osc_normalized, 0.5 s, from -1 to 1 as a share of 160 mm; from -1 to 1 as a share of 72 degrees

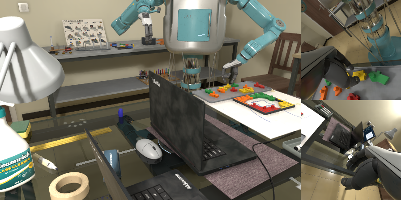R 439 -230 290, 0 0 -100, 97 26 0, 31, tips 15 24 124, 24 70 125, 6 70 125. L 302 215 46, 0 0 -100, 29 96 0, 12, tips 15 -28 124, 15 -66 125, 7 -44 74. Base. Camera 1711 6 469, -91 -16 -37, -17 99 -1

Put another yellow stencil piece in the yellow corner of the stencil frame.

[0.000, 0.000, 0.000, 0.000, 0.000, 0.000, 0.34, 0.000, 0.000, 0.000, 0.000, 0.000, 0.000, 0.000, 0.000, 0.000, -0.003, -0.003, -0.079, 0.000, 0.000, 0.000, 0.99, 0.000, -0.041, 0.000, 0.005, 0.049, 0.001, 0.000, 0.000, 0.000, 0.000, 0.000, 0.000]
